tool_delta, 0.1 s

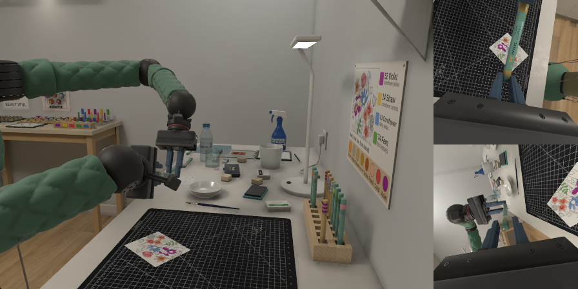R -145 253 783, 16 34 93, -6 94 -34, 28. L -122 291 914, -8 87 -50, -99 0 17, 15. Base. Camera 457, 0 22 97, 100 0 0

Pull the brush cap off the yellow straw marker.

R501500530 L500500501500500500485 B500500500
